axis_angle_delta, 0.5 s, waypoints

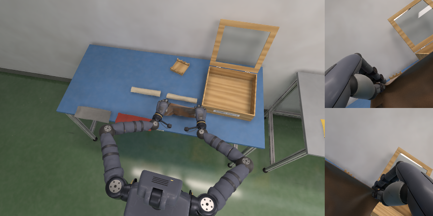R 709 -122 1044, 72 18 -67, 66 10 74, 0, tips 16 41 125, 22 52 126, 4 48 126, -13 47 122, -27 48 109. L 711 81 1045, 72 -18 -67, -66 11 -74, 0, tips 14 -40 124, 22 -49 125, 4 -49 125, -12 -47 122, -28 -49 110. Base. Camera 4 -65 2341, 45 12 -88, 20 -98 -4

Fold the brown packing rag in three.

right position: -4.2 0.0 -4.4; rotation: -0.01 -1.00 -0.02 3.0; thumb: 0.2 1.9 -0.7; index: -0.1 -1.3 -0.5; middle: 0.0 -0.5 -0.3; ring: 0.0 0.1 0.0; little: 0.0 0.1 0.0
left position: -4.1 0.0 -4.3; rotation: -0.06 -1.00 0.04 3.0; thumb: 0.4 -1.8 -0.7; index: -0.1 1.1 -0.4; middle: 0.1 0.5 -0.3
base: 0.0 0.0 0.0
